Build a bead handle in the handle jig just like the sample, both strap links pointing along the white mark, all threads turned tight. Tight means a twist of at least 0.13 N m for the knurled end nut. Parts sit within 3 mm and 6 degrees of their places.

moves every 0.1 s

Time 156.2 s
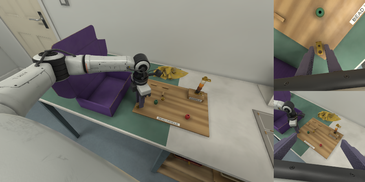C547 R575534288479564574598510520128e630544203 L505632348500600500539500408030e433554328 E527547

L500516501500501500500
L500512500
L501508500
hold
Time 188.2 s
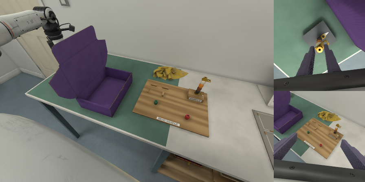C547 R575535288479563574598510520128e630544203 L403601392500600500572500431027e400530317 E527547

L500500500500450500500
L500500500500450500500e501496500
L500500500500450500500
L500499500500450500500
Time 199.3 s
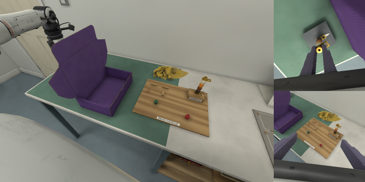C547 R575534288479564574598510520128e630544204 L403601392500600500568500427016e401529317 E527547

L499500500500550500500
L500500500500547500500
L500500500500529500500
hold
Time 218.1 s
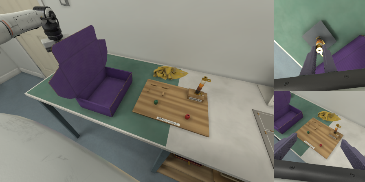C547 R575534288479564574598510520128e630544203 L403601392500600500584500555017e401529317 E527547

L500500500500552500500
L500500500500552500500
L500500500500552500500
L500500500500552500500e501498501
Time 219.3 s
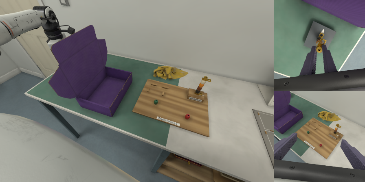C547 R575534288479563574598510520128e630544204 L403601392500600500521500402017e400530317 E527547

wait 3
L500501500
hold
hold
L500501500500500500513
hold
hold
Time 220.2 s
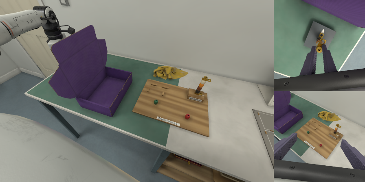C547 R575534288479563574598510520128e630544204 L403601392500600500521500402020e400530317 E527547

hold
hold
hold
L500497500500500500520
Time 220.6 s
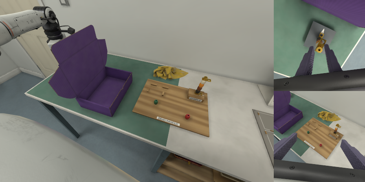C547 R575534288479564574598510520128e630544204 L403601392500600500521500402040e400530317 E527547

L500491500
L501481498
L502470494
L503463490
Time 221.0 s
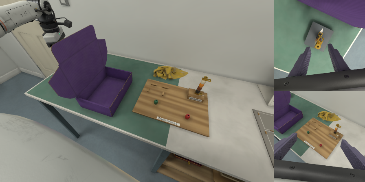C547 R575534288479564574598510520128e630544204 L403591391500600500521500402050e399527316 E527547

L504462486e490487491
L504469486e491488491
L502480489
L501490494
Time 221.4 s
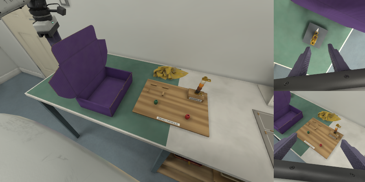C547 R575534288479563574598510520128e630544204 L405579385500600500521501402050e395523312 E527547

hold
hold
hold
hold
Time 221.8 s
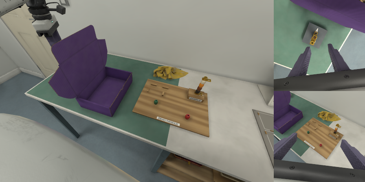C547 R575534288479564574598510520128e630544204 L405579385500600500521500402050e395523312 E527547

hold
hold
hold
hold
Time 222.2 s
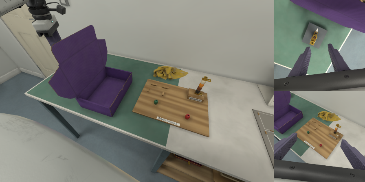C547 R575534288479563574598510520128e630544204 L405579385500600500521500402050e395523312 E527547

hold
hold
hold
hold
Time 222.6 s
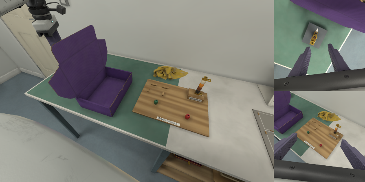C547 R575534288479563574598510520128e630544204 L405579385500600500521500402050e395523312 E527547

done
